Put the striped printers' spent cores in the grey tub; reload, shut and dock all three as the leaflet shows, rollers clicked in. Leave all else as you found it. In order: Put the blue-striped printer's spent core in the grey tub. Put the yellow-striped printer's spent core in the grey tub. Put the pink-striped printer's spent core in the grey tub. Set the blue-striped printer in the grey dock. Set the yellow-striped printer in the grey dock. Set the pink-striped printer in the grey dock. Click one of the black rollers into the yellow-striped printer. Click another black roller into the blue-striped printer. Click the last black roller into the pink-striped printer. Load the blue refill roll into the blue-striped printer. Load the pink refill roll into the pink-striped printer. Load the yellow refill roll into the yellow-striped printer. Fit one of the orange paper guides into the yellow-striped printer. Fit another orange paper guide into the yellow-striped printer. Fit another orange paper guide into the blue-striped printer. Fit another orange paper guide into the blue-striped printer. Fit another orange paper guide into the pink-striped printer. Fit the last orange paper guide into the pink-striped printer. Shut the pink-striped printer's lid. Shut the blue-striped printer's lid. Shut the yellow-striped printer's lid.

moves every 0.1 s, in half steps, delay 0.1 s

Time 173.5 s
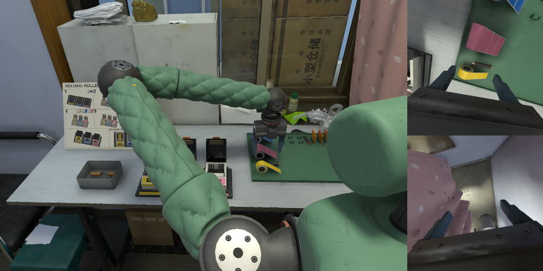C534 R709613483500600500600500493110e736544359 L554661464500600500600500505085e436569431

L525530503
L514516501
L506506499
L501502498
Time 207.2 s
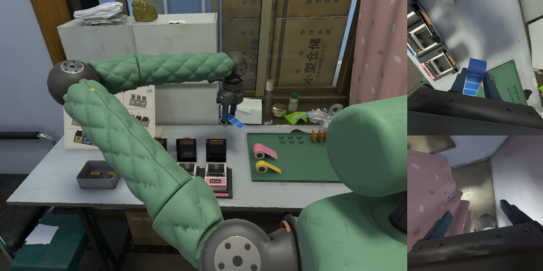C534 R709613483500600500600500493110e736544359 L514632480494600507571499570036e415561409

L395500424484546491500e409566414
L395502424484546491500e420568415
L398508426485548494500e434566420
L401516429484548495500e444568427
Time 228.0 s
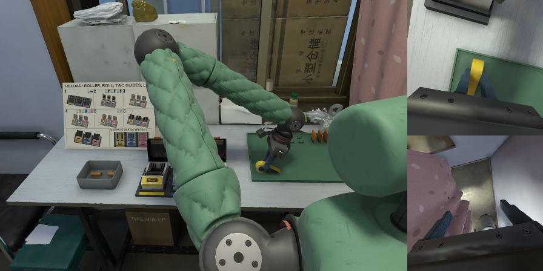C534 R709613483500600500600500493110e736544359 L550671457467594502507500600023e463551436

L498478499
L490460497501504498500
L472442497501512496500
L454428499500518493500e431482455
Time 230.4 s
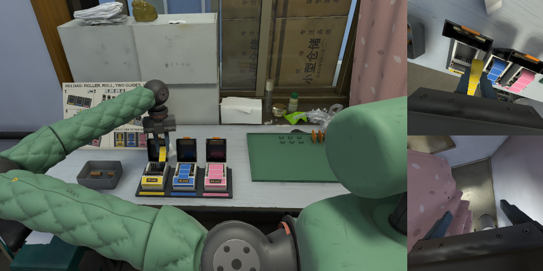C534 R709613483500600500600500493110e736544359 L453649455501599484600500505023e378598362

L462530495494516501500
L474518496496510502500
L488508499499506502500
L496502499
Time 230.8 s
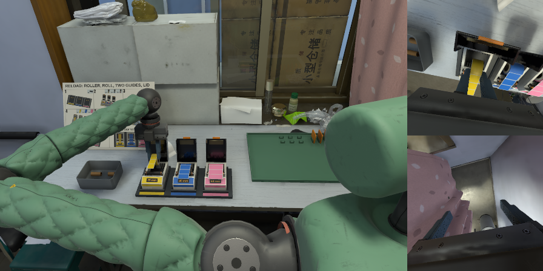C534 R709613483500600500600500493110e736544359 L446655454499598480600500494023e377602359

L500502497
hold
L501500498
hold
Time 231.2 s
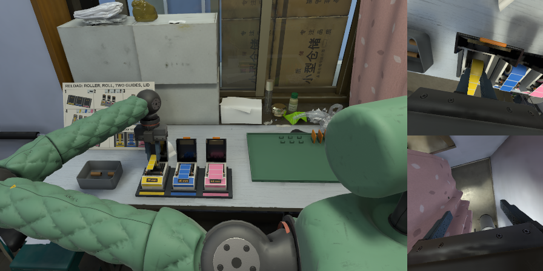C534 R709613483500600500600500493110e736544359 L445656454498598480600500493023e377602359

hold
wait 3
L504496498
hold
hold
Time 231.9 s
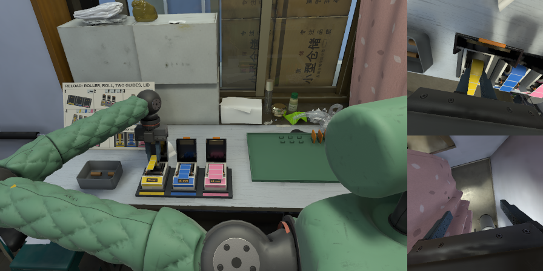C534 R709613483500600500600500493110e736544359 L446656454498598480600500493023e377602359

hold
L502514497496500499500
L502530494493500500500
L501536496
L501532498e504510515
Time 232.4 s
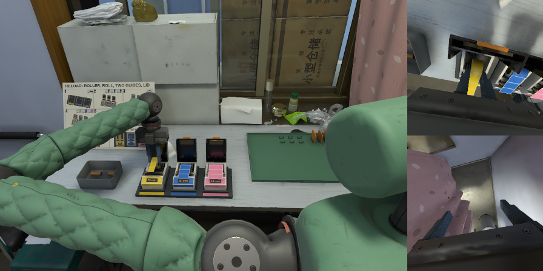C534 R709613483500600500600500493110e736544359 L446660454499597477600500493023e377602361

L501524498
L500514497
hold
L501500498
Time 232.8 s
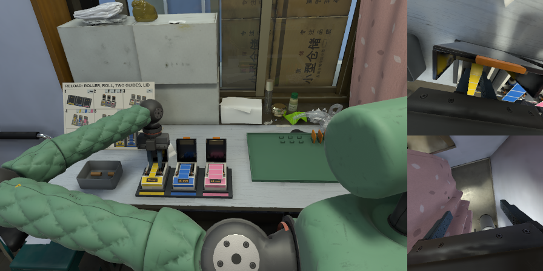C534 R709613483500600500600500493110e735544359 L446666454498597477600500493023e377604361

hold
hold
L501500498500500500515
hold
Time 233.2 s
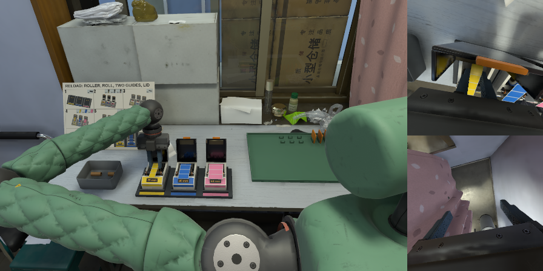C534 R709613483500600500600500493110e735544359 L446666454498597477600500493023e377604361

hold
hold
hold
hold
L501482498
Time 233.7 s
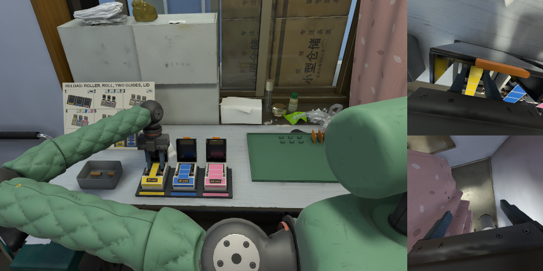C534 R709613483500600500600500493110e735544359 L446666454498597477600500493038e377604361

L502466497
L512448501
L524436505503502500500
L549428514
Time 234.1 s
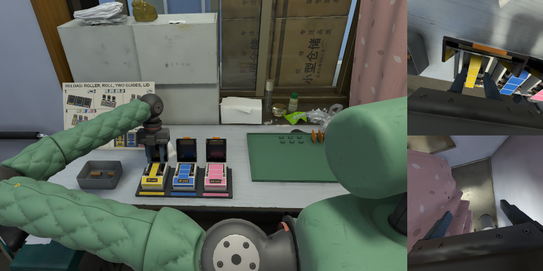C534 R709613483500600500600500493110e735544359 L448657455499598478600500492038e377602362

L575424519503500500497
L593424525503500500500e537434579
L603428528503500500500e544426583
L607442530504500501500e550430585
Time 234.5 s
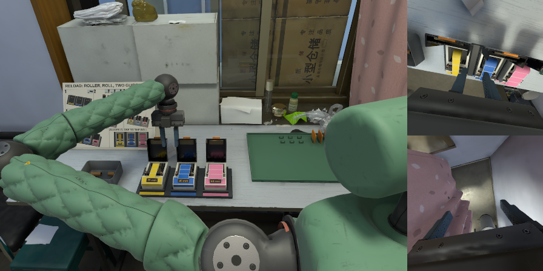C534 R709613483500600500600500493110e735544359 L467641460499598480600500492035e384590376

L613456532506500499496e558440591
L619472534e566446597
L620488535504498498500e571450596
L622494536506498499500e577454595
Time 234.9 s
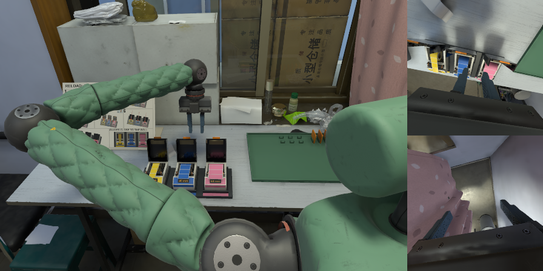C534 R709613483500600500600500493110e736544359 L490635467499598482600500492031e393580390

L621496533506500499497e581460593
L621498533506500499500e586466592
L620498535506500499500e592470588
L620498535507500497500e595476584
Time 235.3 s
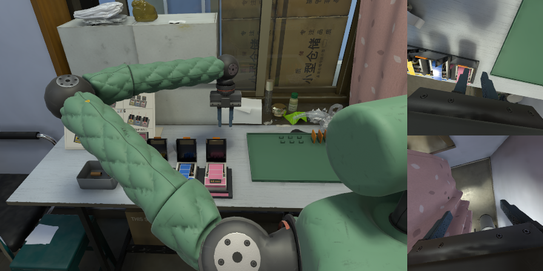C534 R709613483500600500600500493110e736544359 L520635476498599486600501493028e416568413

L617498535507500497496e597482580
L617498535e603482577
L617498535504500498500e608486573
L619496537507500497500e608492568
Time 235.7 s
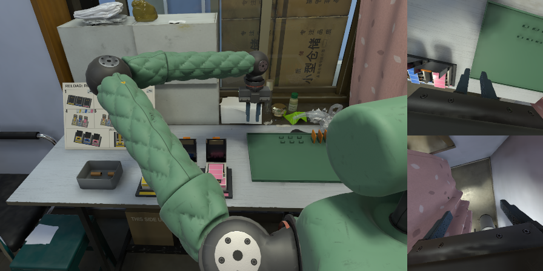C534 R709613483500600500600500493110e736544359 L544635483499599489600500493024e431564425

L619496537507500497497e612494564
L619498537506500499500e617498560
L617498535506500499500e618504555
L620498535507500497500e621506551
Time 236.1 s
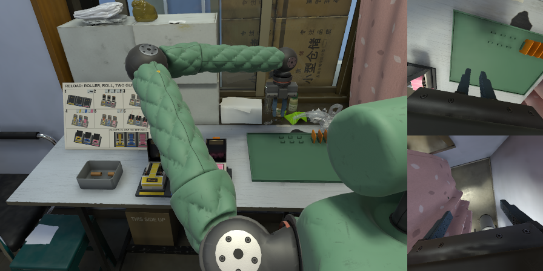C534 R709613483500600500600500493110e736544359 L574635492499600493600500493021e461561440

L615500536507500497496e619510544
L610510535506500499500e618518541
L600518533506500499500e612524536
L588530529506500499500e600534533
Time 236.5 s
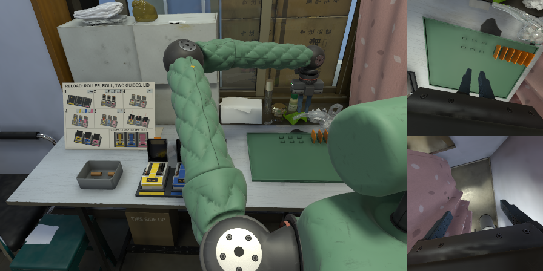C534 R709613483500600500600500493110e736544359 L596637498500600495600500493017e480561446

L578540525506500499500e591540528
L570546523e586542525
L564552521504500498497e580546523
L558552519506500499500e575548519
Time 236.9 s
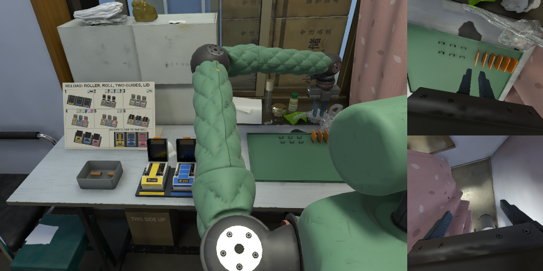C534 R709613483500600500600500493110e735543359 L614646504500600498600500493017e499566452

L553552519e572552517
L547542514e567546514
L532528511503500500500
L518516506
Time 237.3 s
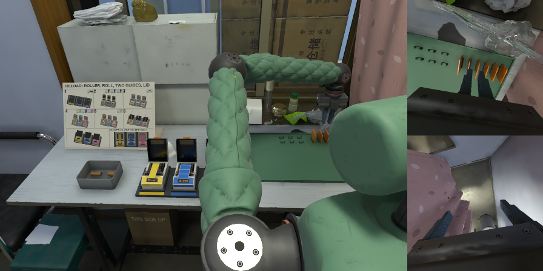C534 R709613483500600500600500493110e735543358 L626657507500600499600500493014e512574454

L506506502
L500502500501500498500
L498502499
hold
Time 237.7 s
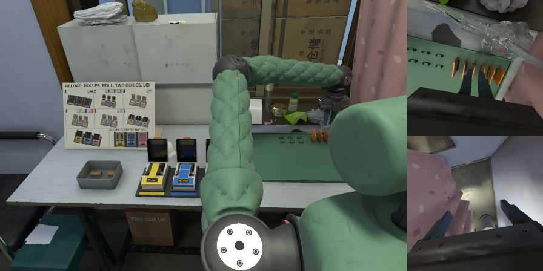C534 R709613483500600500600500493110e735543358 L628659508500600500600500493014e515576455

L500500497
hold
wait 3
L497496498
L494496498
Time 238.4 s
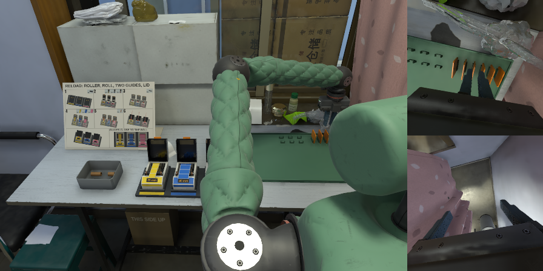C534 R709613483500600500600500493110e735543358 L628660508500600500600500493014e515576455

hold
hold
hold
L497512500
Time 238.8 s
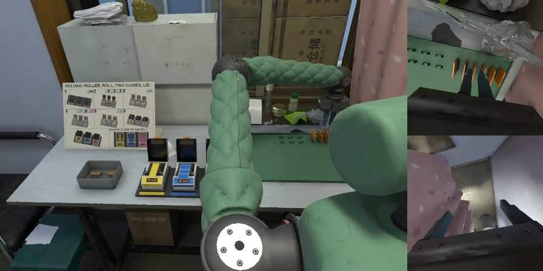C534 R709613483500600500600500493110e735543358 L627660508500600500600500493014e514576455

L496526502
L496528502
L497522500e518524506
L497516498e519518504
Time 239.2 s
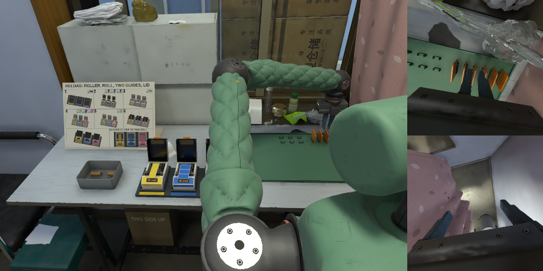C534 R709613483500600500600500493110e735543359 L627665509500600500600500493014e514579456

L498510496
hold
hold
L498498499500498500486
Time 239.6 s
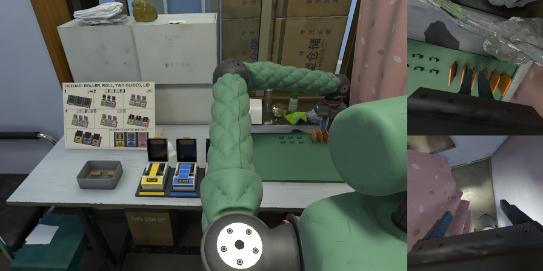C534 R709613483500600500600500493110e735543358 L627668508500600500600500493014e515580456

hold
hold
hold
hold
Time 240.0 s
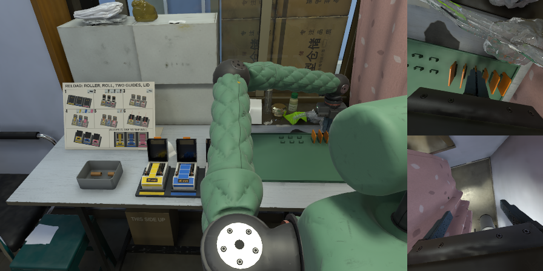C534 R709613483500600500600500493110e735543358 L627668509500600500600500493002e515580456

hold
L498484499
L498470499
L497454498
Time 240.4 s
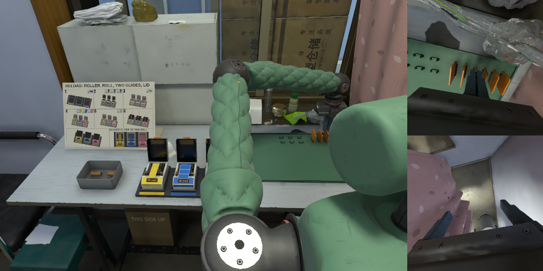C534 R709613483500600500600500493110e735543358 L627666509500600500600500493002e515580456

L497440498
L497420498e509476491
L497402498e511466488
L487390493e502462487
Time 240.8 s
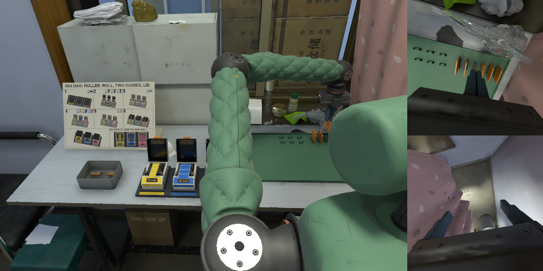C534 R709613483500600500600500493110e735543358 L627652508500600500600500493002e514574454

L473386490e486460485
L440412484e455466487
L407444475e424476489
L383472470e401486487
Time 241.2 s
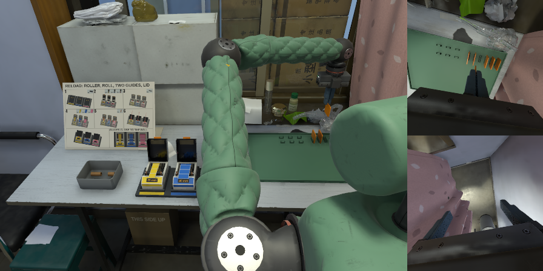C534 R709613483500600500600500493110e735543359 L618631506500600501600500493002e506562450

L374490466e393494484
L374500466e391502483
L376498467e395504478
L376500467e396508474
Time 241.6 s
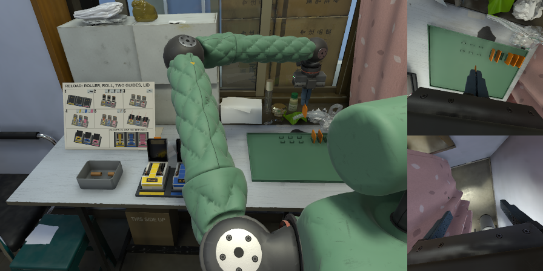C534 R709613483500600500600500493110e735543359 L592629499500600501600500493002e480558445

L374500466e395510468
L376498467e400512465
L374500466e399516459
L376500467e401520456
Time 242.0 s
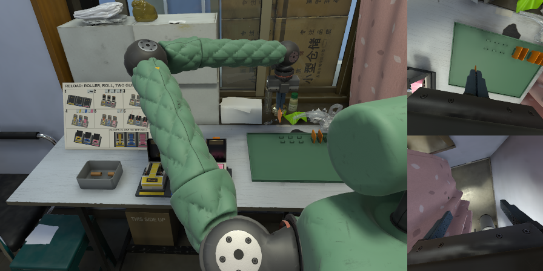C534 R709613483500600500600500493110e736544359 L565629493500600501600500493002e455557436

L376498467e402520451
L379500467e407522448
L379500467e409528444
L377498468e411530438
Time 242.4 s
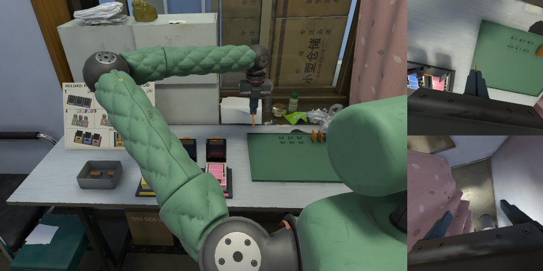C534 R709613483500600500600500493110e736544359 L538630486500600501600500493002e431561423

L376498467e412532434
L376498467e418538433
L376498467e419540427
L376500467e425544426
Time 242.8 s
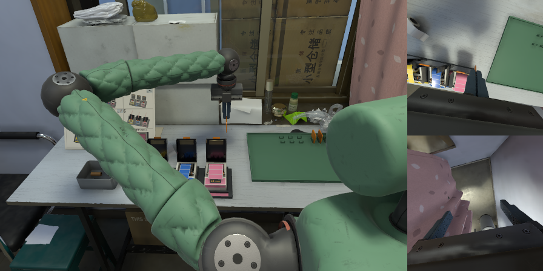C534 R709613483500600500600500493110e736544359 L508630478500600501600500493002e405570402

L377498468e431546425
L377498468e435550423
L377500468e441548421
L380498468e447550423
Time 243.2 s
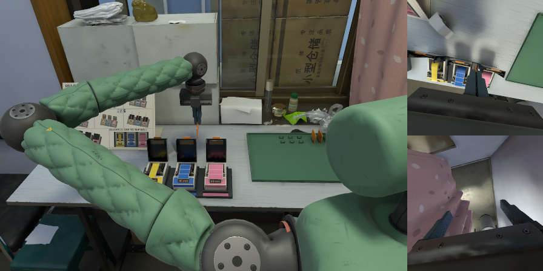C534 R709613483500600500600500493110e736544359 L485630472501600501600500493002e393578388

L377498465499502502500e450556419
L376502467e457556422
L382508469
L400526475
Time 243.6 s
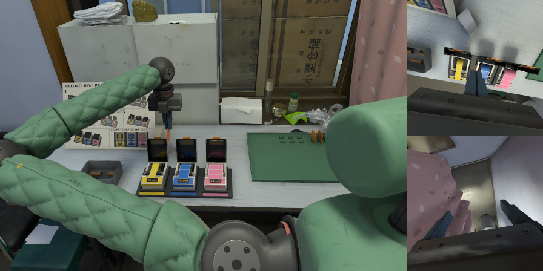C534 R709613483500600500600500493110e736544359 L458630465500600501600500492002e381591368

L424546479
L451562486
L473570493500500500500
L491558496
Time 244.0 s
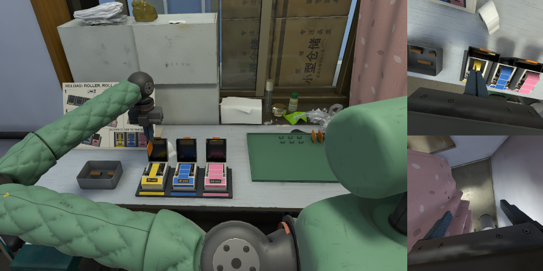C534 R709613483500600500600500493110e736544359 L443642462500600500600500493002e376603356

L498544496
L501524498
L501510498
L501502498
